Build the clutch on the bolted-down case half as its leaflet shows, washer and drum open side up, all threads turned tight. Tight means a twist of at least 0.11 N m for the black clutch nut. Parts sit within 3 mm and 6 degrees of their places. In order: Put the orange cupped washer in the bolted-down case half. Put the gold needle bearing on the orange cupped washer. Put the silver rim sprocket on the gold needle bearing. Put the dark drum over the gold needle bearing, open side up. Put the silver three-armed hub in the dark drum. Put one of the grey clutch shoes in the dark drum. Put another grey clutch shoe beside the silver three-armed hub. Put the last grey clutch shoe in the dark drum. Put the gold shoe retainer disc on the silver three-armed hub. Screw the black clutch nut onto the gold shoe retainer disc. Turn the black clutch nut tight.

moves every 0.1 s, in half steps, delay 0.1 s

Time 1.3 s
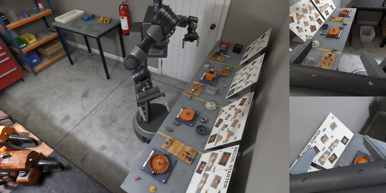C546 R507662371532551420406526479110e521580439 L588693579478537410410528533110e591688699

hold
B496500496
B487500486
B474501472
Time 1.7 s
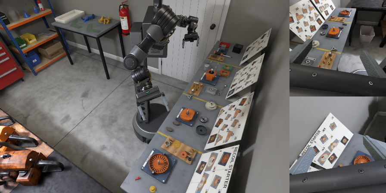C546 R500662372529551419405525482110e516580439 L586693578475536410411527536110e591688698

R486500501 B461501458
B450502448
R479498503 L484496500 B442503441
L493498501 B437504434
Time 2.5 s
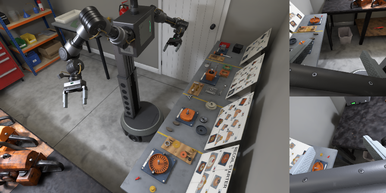C546 R388662399502551414404526513110e425580458 L537693566448537423427528562110e582688677

B460502459
R509500496 B472501472
B486501487
R517500493 L513504498 B499500492
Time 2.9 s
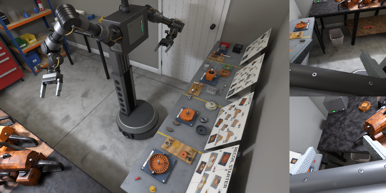C546 R358662414495551414406527521110e402580468 L522692566441537428433528569110e578688672

B511500487
B522500475
R502500496 L503500495 B531499461
R496502498 B540498449
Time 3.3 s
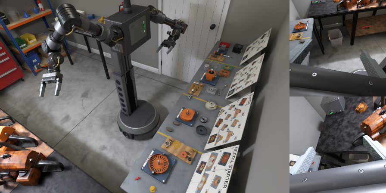C546 R356662415489551415407526527110e401580467 L528693557437536432437528573110e588688660

B549498440
R500502496 B555497435
B561496427
R503500497 B564496424
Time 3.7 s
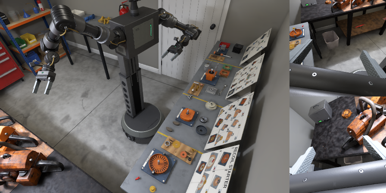C546 R339662422473551418414526545110e393580465 L536693528425536445452528583110e615688618

L498500498 B567495422
B566495421
B565495422
B562496428
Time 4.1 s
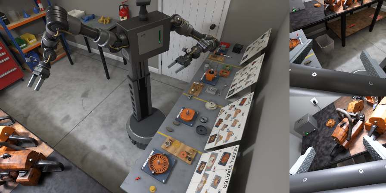C546 R323662435455551427427526563110e386580464 L539693492414536464473528592110e637688561

B557496434
B551497441
B544497449
R499500504 B535498460
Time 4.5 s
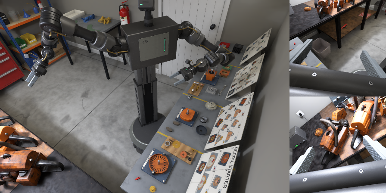C546 R313662446442551437440526576110e379580464 L535693463409536480490528596110e644688514

B525499472
R498500502 L499498506 B514499486
R501498504
hold
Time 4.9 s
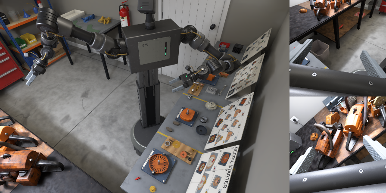C546 R310663449439551440444526579110e378580463 L533693454408537485496528596110e645688499

hold
R500498502
hold
hold
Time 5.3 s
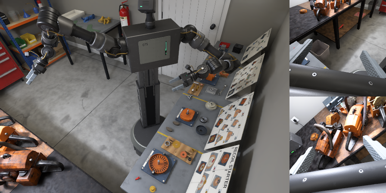C546 R310662450439551440444526579110e378579464 L533693456408537485496528596110e645688499

hold
hold
hold
hold
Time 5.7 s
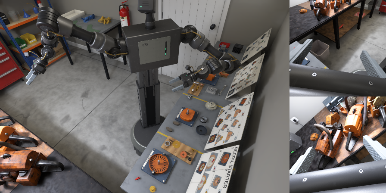C546 R310662450439551440444526579110e378579463 L533693455408537485496528596110e645688499

hold
L502510485501496498460
L505524470505490495460
L511544446508482490460
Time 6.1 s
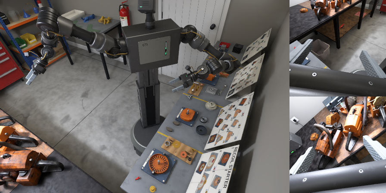C546 R310662450439551440444526579110e378579464 L534695452410539482492526596086e644688499

L514562424511474485460
L518572409512470483471
L519576402514468480500
L520576400515468480500
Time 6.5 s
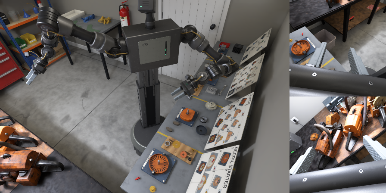C546 R310662450439551440444526579110e378579464 L537709434419551469476520595050e640692493

L520576400516468482500
L521574402518468483500
L523574402518466483500
L523572402518468483500
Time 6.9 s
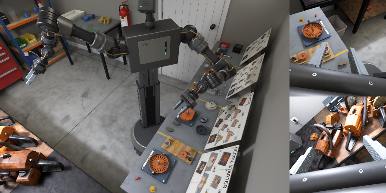C546 R310662450439551440444526579110e378579464 L540722418431562462461513591050e632694484

L521572402519468485500
L521570404521470484500
L521570404521470486500
L521570404521470486500
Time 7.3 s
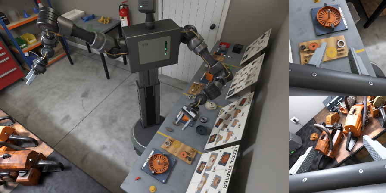C546 R310662450439551440444526579110e378579464 L545736399446574459444505583050e622694473

L520570406522470488500
L518568409522470490500
L518570417520474491500
L514574439513480495500
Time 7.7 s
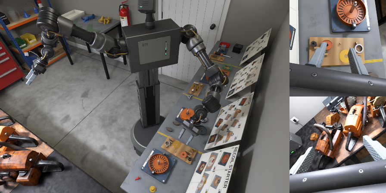C546 R310662450439551440444526579110e378579464 L548752380460583463429497570050e609691460

L508574465507488496500
L504562484
L503544495
L502524500
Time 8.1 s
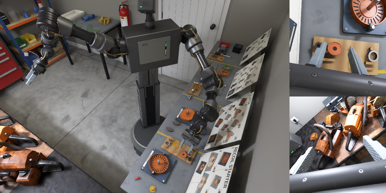C546 R310662450439551440444526579110e378579464 L549763376462585463426496568050e601692457

hold
hold
hold
L494514493
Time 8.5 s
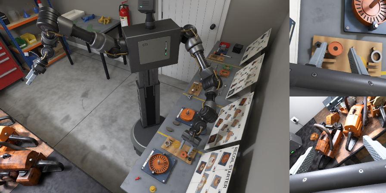C546 R310662450439551440444526579110e378579464 L549764376462585463426497567050e601693458

L489528488499500502500
L489540488
L494542493
L497536497
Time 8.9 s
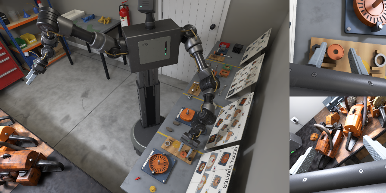C546 R310662450439551440444526579110e378579464 L547771374461584462426496568050e596694456

L500524500
L500510500
hold
L500500500
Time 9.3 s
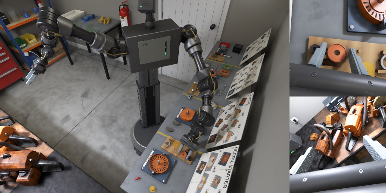C546 R310662450439551440444526579110e378579464 L547774374461584462426496568050e594694456

L500500500500500500460
L500500500500500500460
L500500500500500500460
L500500500500500500490
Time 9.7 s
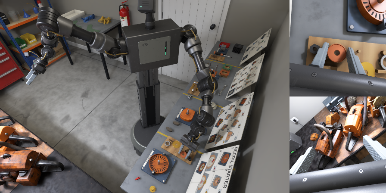C546 R310662450439551440444526579110e378579464 L547774374461584462426496568042e594695456

L502500500500500500490
L502500500500500500490
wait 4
L500482502
L501464506
L509448529497500503500
